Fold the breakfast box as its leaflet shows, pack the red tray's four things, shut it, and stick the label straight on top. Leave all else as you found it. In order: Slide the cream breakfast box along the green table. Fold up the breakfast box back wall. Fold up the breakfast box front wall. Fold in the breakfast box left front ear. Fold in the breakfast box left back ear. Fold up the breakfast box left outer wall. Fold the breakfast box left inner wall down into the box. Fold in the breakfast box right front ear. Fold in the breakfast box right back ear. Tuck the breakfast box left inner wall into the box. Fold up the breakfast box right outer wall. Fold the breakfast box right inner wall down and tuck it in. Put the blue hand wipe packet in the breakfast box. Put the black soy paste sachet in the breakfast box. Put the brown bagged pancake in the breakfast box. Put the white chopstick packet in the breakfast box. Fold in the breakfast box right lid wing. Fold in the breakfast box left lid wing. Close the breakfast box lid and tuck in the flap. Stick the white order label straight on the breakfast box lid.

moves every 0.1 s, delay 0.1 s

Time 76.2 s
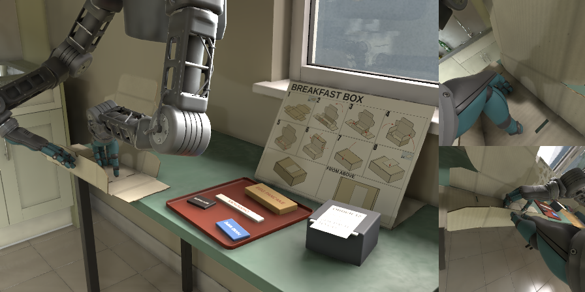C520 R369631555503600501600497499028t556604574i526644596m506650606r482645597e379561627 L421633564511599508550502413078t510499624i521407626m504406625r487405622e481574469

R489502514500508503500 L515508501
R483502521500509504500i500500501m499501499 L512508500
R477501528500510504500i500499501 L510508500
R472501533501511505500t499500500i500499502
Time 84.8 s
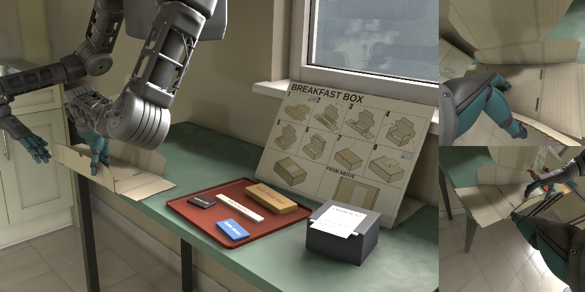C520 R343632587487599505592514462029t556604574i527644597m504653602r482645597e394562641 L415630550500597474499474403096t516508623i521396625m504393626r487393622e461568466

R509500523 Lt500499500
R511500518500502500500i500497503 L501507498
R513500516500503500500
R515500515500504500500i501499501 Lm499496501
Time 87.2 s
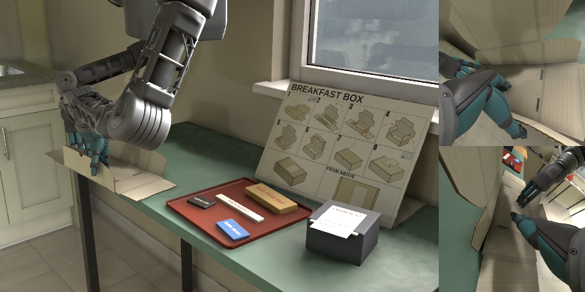C520 R385632603494599513540515409029t555604574i527644596m504654602r483644599e448552659 L415630550499597476499476403096t515508623i521396625m504395626r487393622e461568466

R500500500500500500500r499502498 L501508498m498492499
R497500503500495500500 Lm498491499
R491500507500489500500r499502496
R487500509500484500500r499502497
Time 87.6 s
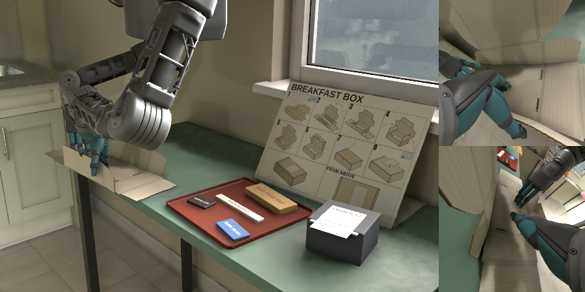C520 R386632602494599513538514409029t556604574i527644596m504653602r483644599e449552658 L415630550499597476499476403096t515508623i521396625m504394625r487393622e461568466

R482500509500482500500r499502496
R479500509500482500500r499501498
R473499508500482500500
R469499506500482500500r499502498 Lt501500500m497491499
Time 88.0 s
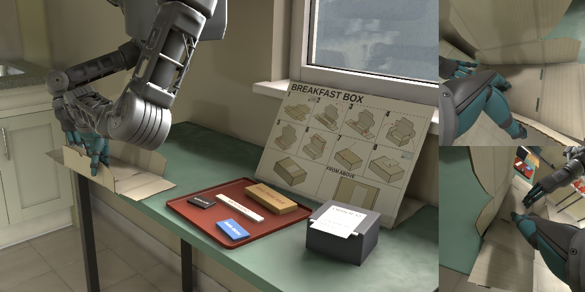C520 R378632606491599511560515421029t556604574i527644596m504653602r482646596e436552662 L415630550499597476499476403096t515508623i521396625m504394625r487393622e461568466

R466500506500484500500r500500501e461505497
R467500509500487500500e465504495
R471498521r501498503e477498500
R478497535501500500500e491493506
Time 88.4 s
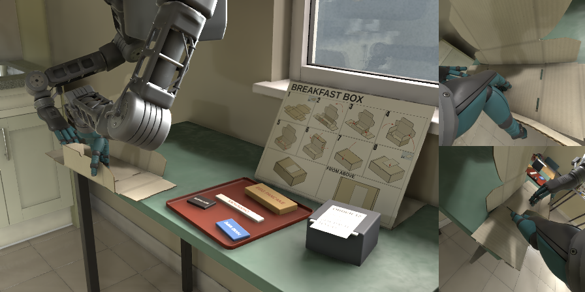C520 R362632609488599508578514439029t555604574i527644596m504653602r482646596e418553662 L415630550499597476499476403096t516508623i521396625m504394625r487393622e461568466

R492497543501505500500
R507497545500509500500
R521498544500511500500
R529499542500511500500
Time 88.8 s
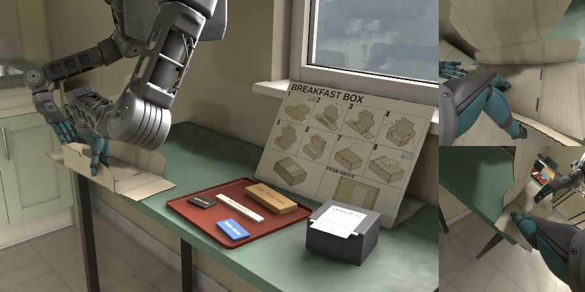C520 R360630625489599509573514433029t555604574i527644596m504653602r483645597e421549665 L415630550499597476499476403096t516508623i521396625m504394625r487393622e461568466

R534500540500512500500
R536500538501512500500 Lm498491499
R540500533501512500500e549494492
R542501527501512500500e554506478
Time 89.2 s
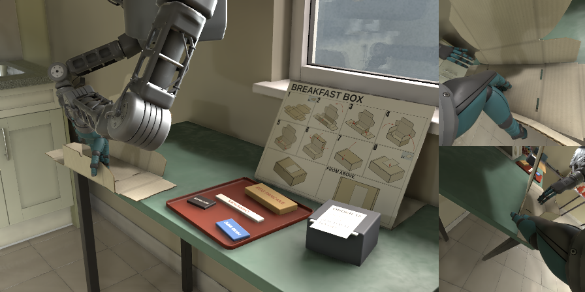C520 R374630642491599511560514421029t556604574i527644596m504653602r483645597e439543669 L415630550499597476499476403096t516508623i521396625m504394625r487393622e461568466

R543503512500511500500e553512467 Lm497490499
R539504498500509500500e545513464
R525504486500506500500e529509473
R510503482501504500500
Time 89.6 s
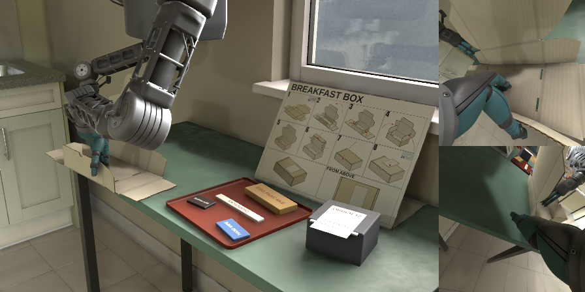C520 R393631648493599512546514412029t556604574i527644596m504653602r483645597e464547654 L415630550499597476499476403096t516508623i521396625m504394625r487393622e461568466

R501500488
R500500496
hold
hold
